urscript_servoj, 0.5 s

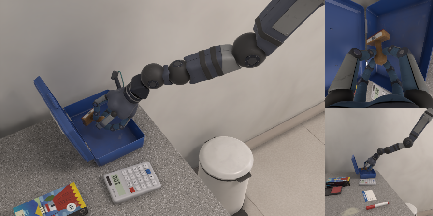R joints 43 24 54 3 -37 -163, 421 -409 81, 45 -47 -76, -30 72 -63, 26, tips 0 -18 146, 23 0 146, 1 24 146, -17 0 146. Torso joints 638. Base. Camera 924 397 1100, -48 -50 -72, -72 69 0
servoj([0.7497, 0.4183, 0.9435, 0.0456, -0.6492, -2.8450])
rq_move(211)
set_thumb([0.000, -0.018, 0.146])
set_index([0.023, 0.000, 0.146])
set_middle([0.001, 0.024, 0.146])
set_ring([-0.017, 0.000, 0.146])
set_torso([0.638])
set_base([0.000, 0.000, 0.0000])

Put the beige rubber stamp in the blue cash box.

servoj([0.7495, 0.4570, 0.7941, 0.0431, -0.5378, -2.8379])
rq_move(235)
set_thumb([0.000, 0.000, 0.136])
set_index([-0.004, -0.002, 0.131])
set_middle([0.000, -0.003, 0.131])
set_ring([0.008, 0.002, 0.130])
set_base([0.000, 0.000, -0.0001])
